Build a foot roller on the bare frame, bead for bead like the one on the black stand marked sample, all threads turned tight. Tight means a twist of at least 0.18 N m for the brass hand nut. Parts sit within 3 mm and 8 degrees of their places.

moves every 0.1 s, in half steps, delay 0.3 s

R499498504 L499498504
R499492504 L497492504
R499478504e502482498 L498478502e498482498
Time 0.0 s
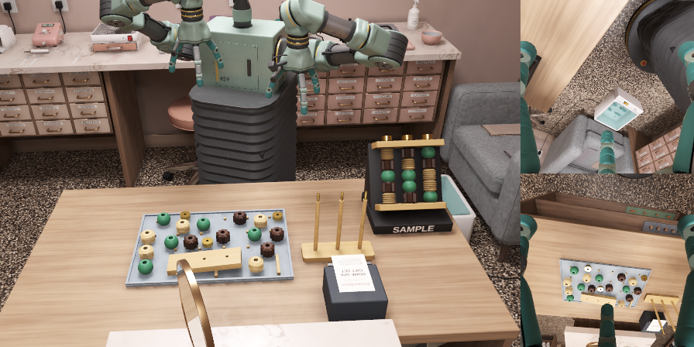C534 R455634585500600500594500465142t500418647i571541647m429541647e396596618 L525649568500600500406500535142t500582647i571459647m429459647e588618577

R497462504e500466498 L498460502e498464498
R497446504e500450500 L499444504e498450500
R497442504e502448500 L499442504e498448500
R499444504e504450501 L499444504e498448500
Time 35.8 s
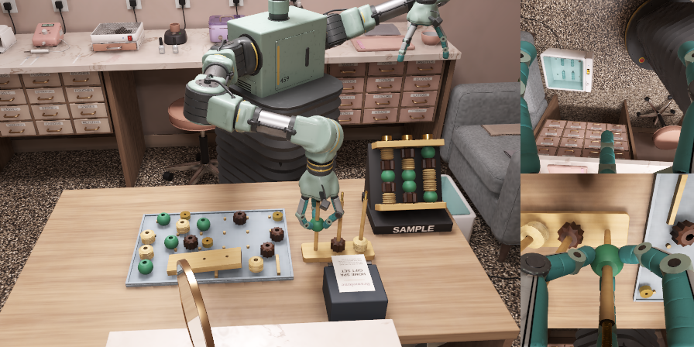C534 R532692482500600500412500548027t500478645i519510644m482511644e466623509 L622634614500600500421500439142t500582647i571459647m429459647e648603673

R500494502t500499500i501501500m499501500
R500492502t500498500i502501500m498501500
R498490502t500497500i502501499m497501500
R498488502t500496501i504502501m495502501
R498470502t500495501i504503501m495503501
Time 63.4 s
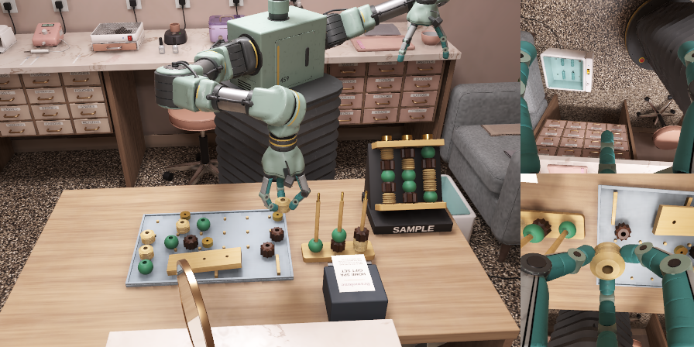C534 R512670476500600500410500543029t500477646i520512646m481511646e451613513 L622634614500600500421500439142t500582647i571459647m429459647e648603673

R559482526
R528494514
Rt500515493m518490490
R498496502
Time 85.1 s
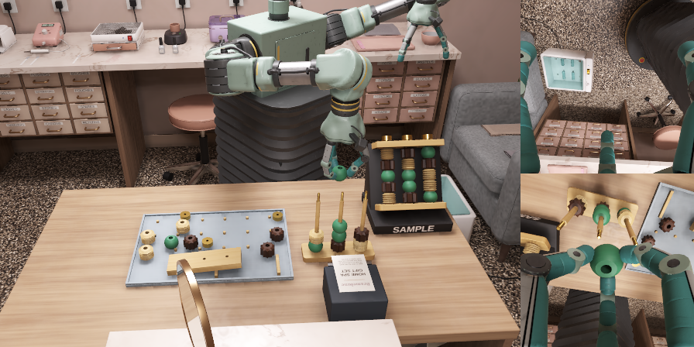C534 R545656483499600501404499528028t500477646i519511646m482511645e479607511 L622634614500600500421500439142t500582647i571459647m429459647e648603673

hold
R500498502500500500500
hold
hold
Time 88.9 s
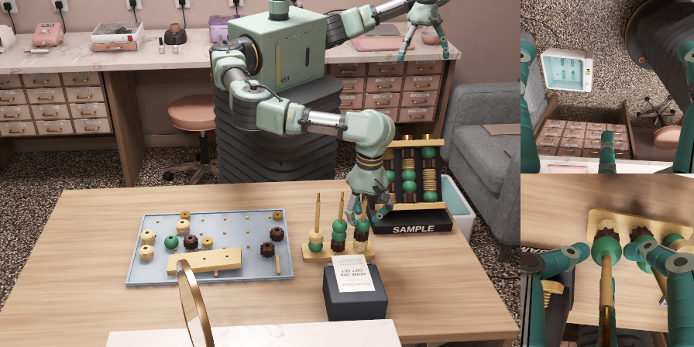C534 R559688483500600500405500532041t500471646i525514646m476514646e494627510 L622634614500600500421500439142t500582647i571459647m429459647e648603673

R469398508500506500500e487448506
R436424514502510500500
R407452520502512500500
R384478523500514500500
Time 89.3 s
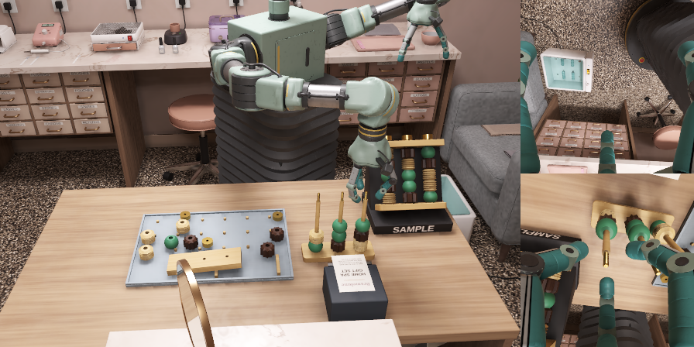C534 R559669483500600500405501532045t500469647i526515647m473515647e493614511 L622634614500600500421500439142t500582647i571459647m429459647e648603673

R379494526500516500500
R379506526502518502500
R381512529502518502500
R381516527502518500500
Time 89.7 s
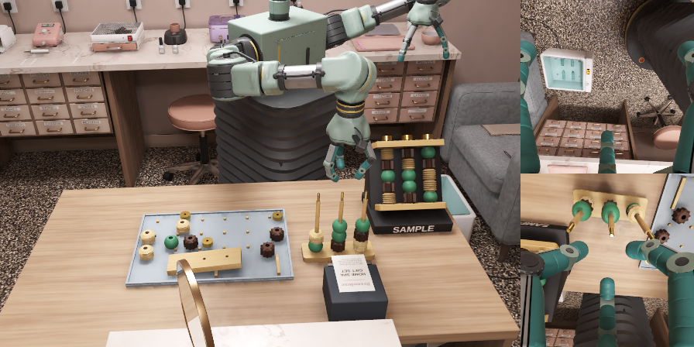C534 R544658486501600500408501539045t500469647i526515647m473516647e477609511 L622634614500600500421500439142t500582647i571459647m429459647e648603673

R383520527500520500500
R383524527500520500500
R383528527502522502500
R383532527502522500500
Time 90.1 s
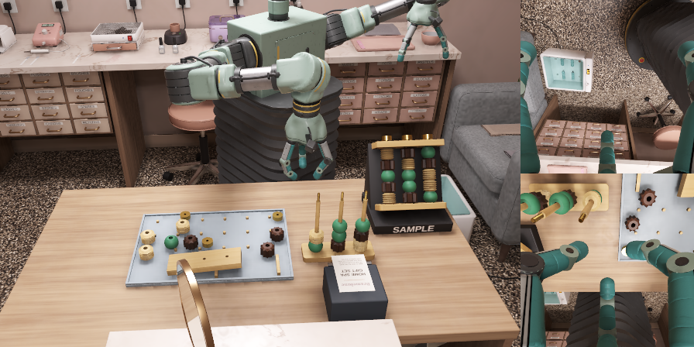C534 R521661491500600500413500550045t500469647i526515647m473516647e454613512 L622634614500600500421500439142t500582647i571459647m429459647e648603673

R386534525502522500500
R388538525500520500500
R390540526500520502500
R392544526500520502500
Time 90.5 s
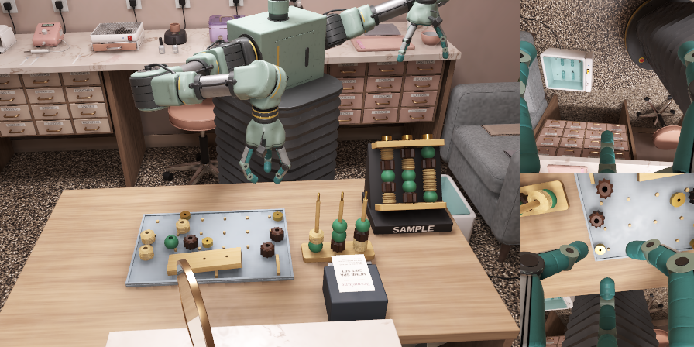C534 R499666495500600500421500562045t500469647i526515647m473516647e433619519 L622634614500600500421500439142t500582647i571459647m429459647e648603673

R392546526502518502500
R394550524500518500500
R396556525500518500500
R400562525500516500500
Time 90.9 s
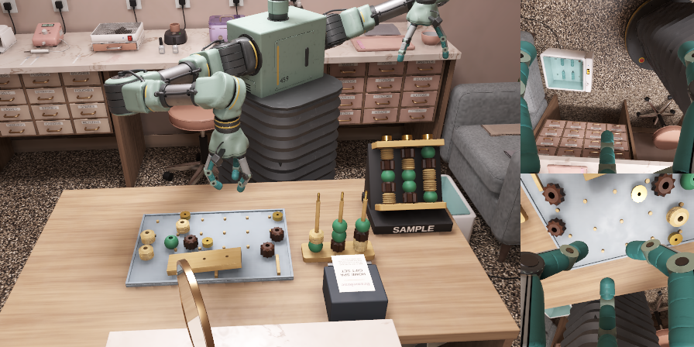C534 R477674500500600500431500572045t500469647i526515647m473516647e415627531 L622634614500600500421500439142t500582647i571459647m429459647e648603673

R406566522500514502500
R421570520500512502500
R439566516500510500500e473524549
R464542509500506500500
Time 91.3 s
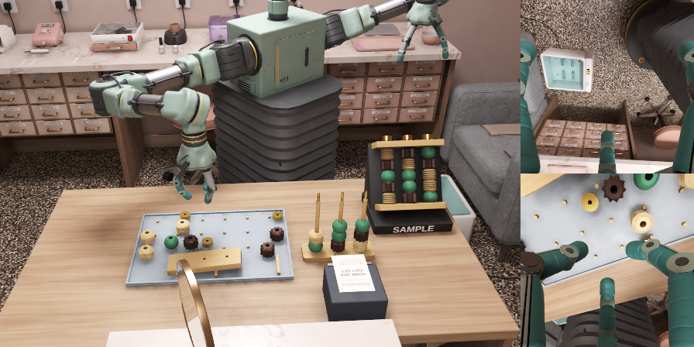C534 R457685504501600500439500580045t500469647i526515647m473516647e401634546 L622634614500600500421500439142t500582647i571459647m429459647e648603673

hold
R498500502
hold
hold
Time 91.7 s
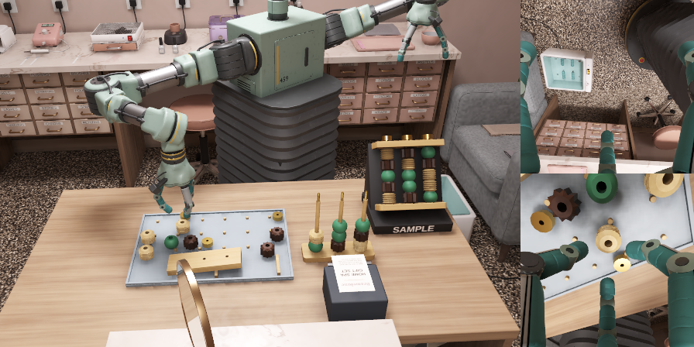C534 R445698507500600500445500583045t500469647i526515647m473516647e395638556 L622634614500600500421500439142t500582647i571459647m429459647e648603673

hold
hold
R501496504
R504496503
hold
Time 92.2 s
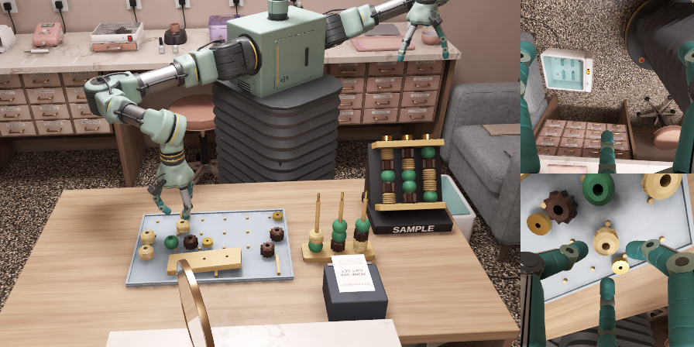C534 R445698507500600500445500583045t500469647i526515647m473516647e395638556 L622634614500600500421500439142t500582647i571459647m429459647e648603673

hold
hold
R499514504
R499532504
R499544504
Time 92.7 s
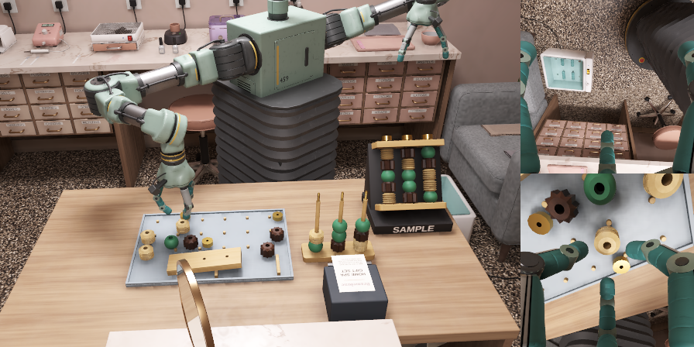C534 R445698507500600500445500583045t500469647i526515647m473516647e395638556 L622634614500600500421500439142t500582647i571459647m429459647e648603673

R500546502
R500542502
R500536502
R499522504
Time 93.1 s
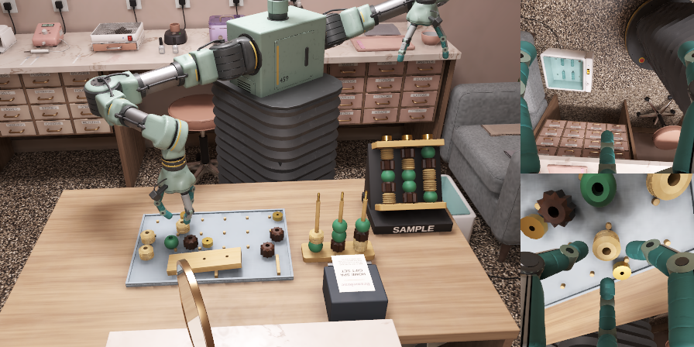C534 R445703507500600501445500584045t500469647i526515647m473516647e395638556 L622634614500600500421500439142t500582647i571459647m429459647e648603673

hold
hold
hold
hold
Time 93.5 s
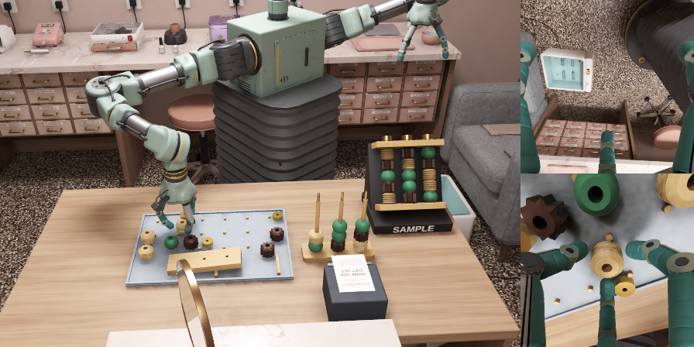C534 R445711507500600500445500583045t500469647i526515647m473516647e395639555 L622634614500600500421500439142t500582647i571459647m429459647e648603673

R502498500t500505500i495497500m507496500
Rm508495500
Rt500505500i495497500m504497500
R500496502t500505500i495497500m504498500
Rt500503499i496498499m504498499
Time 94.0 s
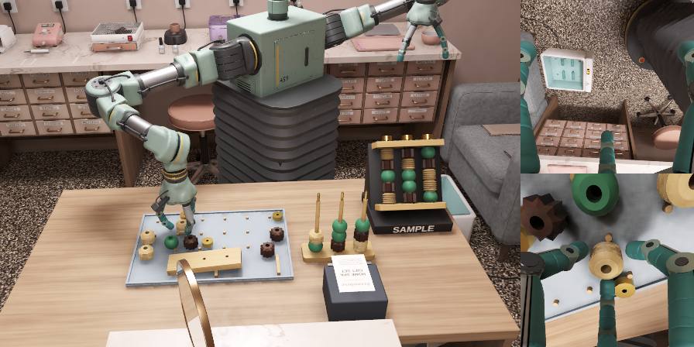C534 R445711507500600500445500584043t500470647i526515647m475515647e395639555 L622634614500600500421500439142t500582647i571459647m429459647e648603673

R500498502t500512495i485491492m516491492
R500494502t500519490i476486485m524486485
R499486504t500518491i477487486m523487486
R500458502t500517492i478488487m521487487
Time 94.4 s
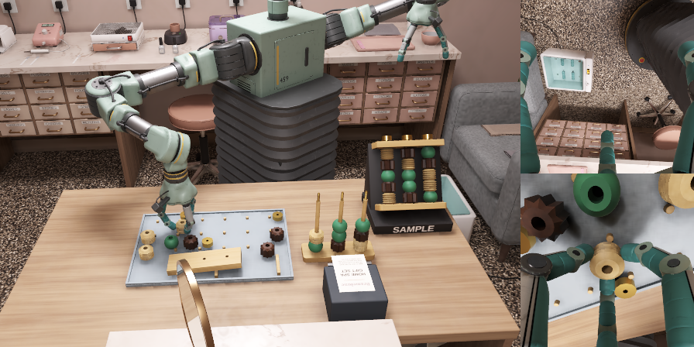C534 R445711507500600500445500583032t500476647i521512647m480512647e395639555 L622634614500600500421500439142t500582647i571459647m429459647e648603673

R504430503t500518492i476488487m522486487e500498500
R527408495500498500500i476487486m523485486e511492479
R552402489500494500500t500519490i474486484m525485484e524482455
R575408480500492500500t500521490i473485483m527484483e541474433
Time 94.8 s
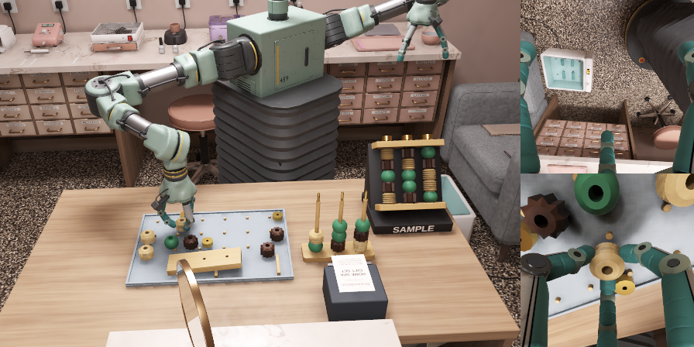C534 R445708507500600500445500583028t500477646i520511646m482511646e395638555 L622634614500600500421500439142t500582647i571459647m429459647e648603673

R590420478500490500500m526484483
R598428475500490500500t500518491i475487485m524485485
R602436475500488500500t500514494i480490490m518488490
R606440474500488500500
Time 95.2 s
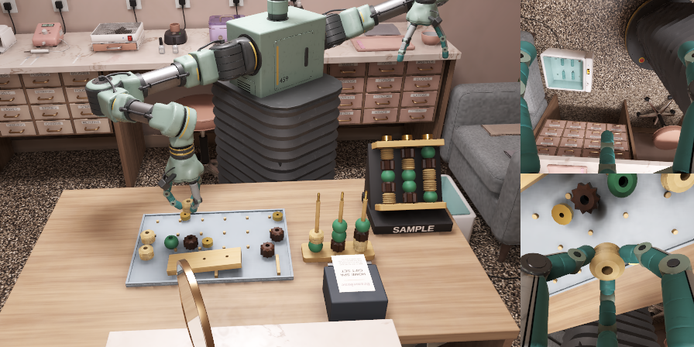C534 R453691505500600500443500582028t500478646i519511646m482511646e399636549 L622634614500600500421500439142t500582647i571459647m429459647e648603673

R606442474500488500500
R608444474500488500500
R609448472500488500500
R611452472500486500500
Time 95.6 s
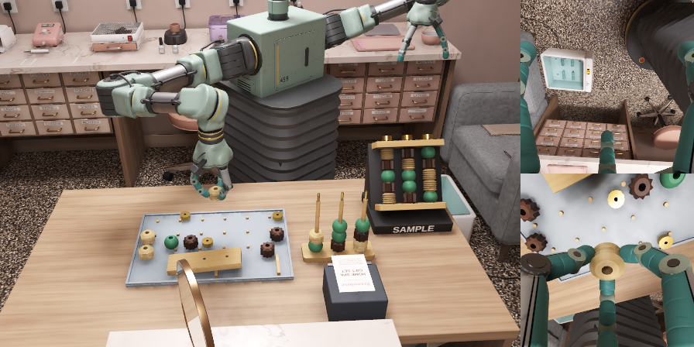C534 R473679499500600500437500577028t500477646i519511646m482511646e412629533 L622634614500600500421500439142t500582647i571459647m429459647e648603673

R611454472500486500500
R611454472498488498500e607456456
R611456472498490498500
R611458472498490500500
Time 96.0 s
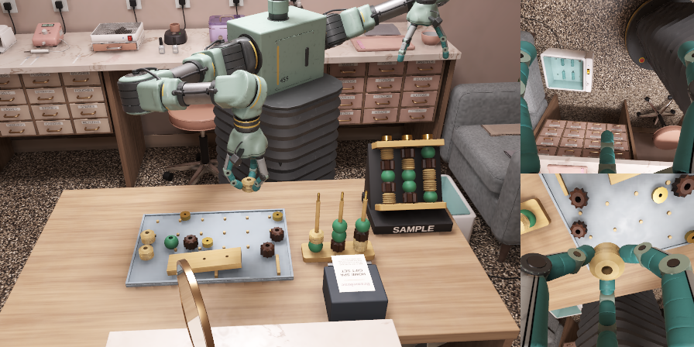C534 R494669494500600501430499572028t500477646i519511646m482511646e430621521 L622634614500600500421500439142t500582647i571459647m429459647e648603673

R611462472500490500500
R600470473498492500500
R584478479498494498500t500515493i480490489m519488489
R550488488t500517492i477488487m522486487
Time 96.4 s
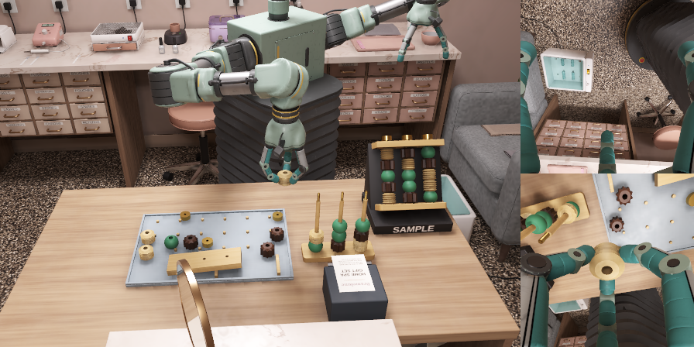C534 R515662488500600500425499566028t500477646i519511646m482511646e450613513 L622634614500600500421500439142t500582647i571459647m429459647e648603673

Rt500514494i481490490m518488490
hold
hold
hold
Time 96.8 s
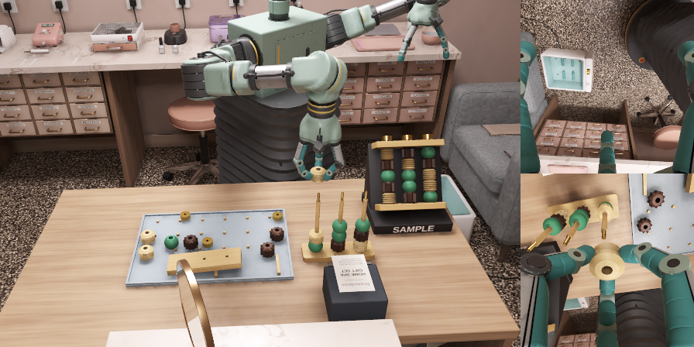C534 R532657484500600500422500563028t500477646i519511646m482511646e467609511 L622634614500600500421500439142t500582647i571459647m429459647e648603673

hold
hold
hold
R498498502
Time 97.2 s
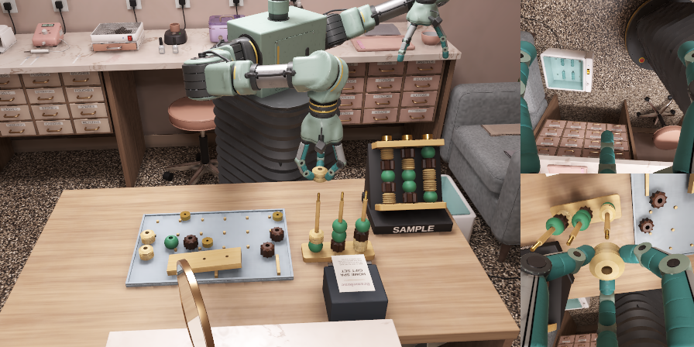C534 R532657483500600500422500563028t500477646i519511646m482511646e467609511 L622634614500600500421500439142t500582647i571459647m429459647e648603673

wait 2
R497520496
R495542491
R495552493
R496548497
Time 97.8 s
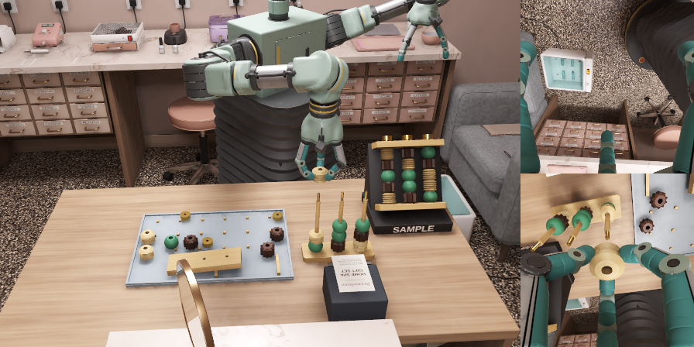C534 R532657483500600500422500563028t500477646i519511646m482510646e467609511 L622634614500600500421500439142t500582647i571459647m429459647e648603673

R498542502
R500542502
R500546502500498500500
R498556502
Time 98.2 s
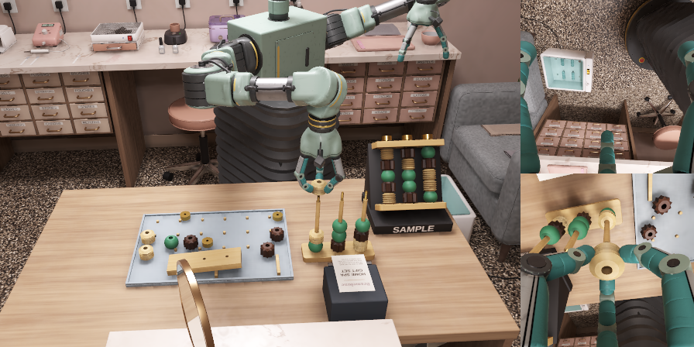C534 R531666482500600500422500563028t500477646i519511646m482510646e466614510 L622634614500600500421500439142t500582647i571459647m429459647e648603673

R498568502500500500500
R498576502
R498574502
R498566502
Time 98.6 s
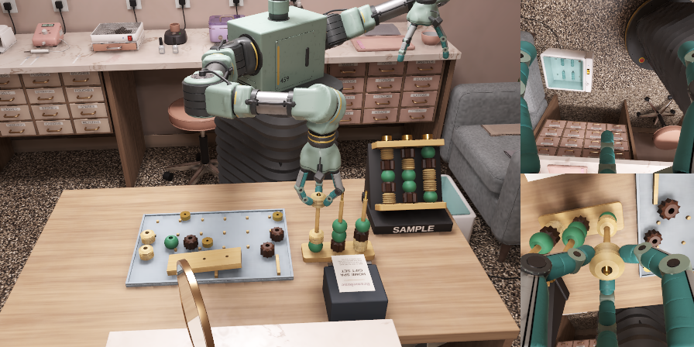C534 R531676482500600500422500562028t500477646i519511646m482510646e466620509 L622634614500600500421500439142t500582647i571459647m429459647e648603673

R498540502
hold
hold
hold
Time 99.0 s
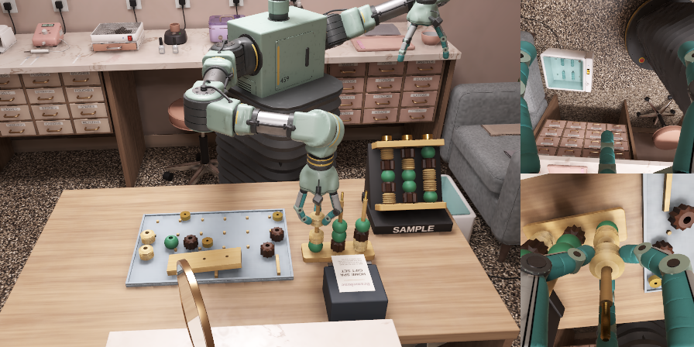C534 R531690482500600500422500563028t500477646i519511646m481510646e466628508 L622634614500600500421500439142t500582647i571459647m429459647e648603673

hold
Rt500511496i486493494m514491493
R500494502t500504499i495498498m505497498
Rt500499500i501500500m499500500
R500492502t500498500i502501500m498501500
R498490502t500497500i502501500m498501500
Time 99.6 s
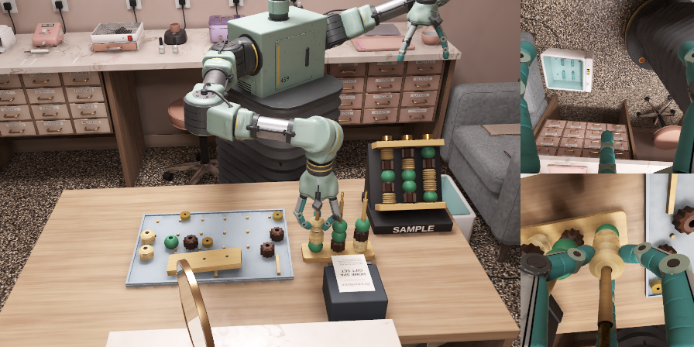C534 R531692482500600500422500563029t500477646i520511646m481511646e466629508 L622634614500600500421500439142t500582647i571459647m429459647e648603673

R498482502t500496500i503502500m497502500
R498458502t500495500i505503500m495503500
R500430502m495503500
R500402502
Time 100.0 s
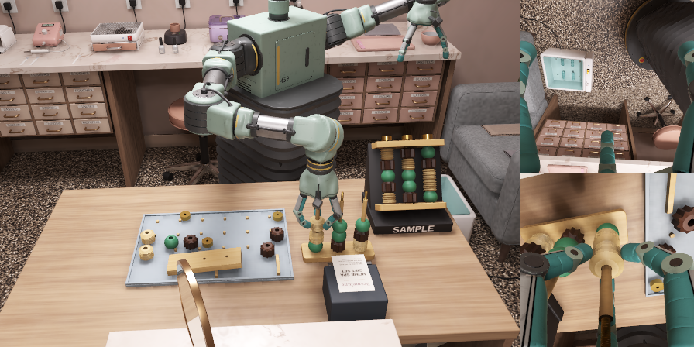C534 R531691482500600500422500563034t500474646i522512646m479512646e466628508 L622634614500600500421500439142t500582647i571459647m429459647e648603673

R497388504i501501500
R490388503500496500500
R475402503500494500500
R441436502500488502500
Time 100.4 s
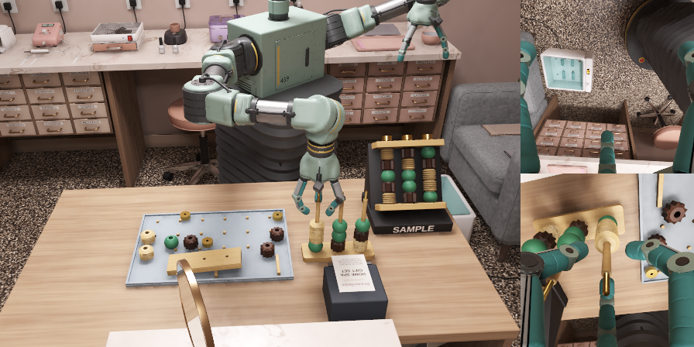C534 R531677482500600500422500563045t500469646i526515646m474515646e466622509 L622634614500600500421500439142t500582647i571459647m429459647e648603673

R409472502500484502500
R389504501500480500500
R383520501502478500500
R383530501502474500500
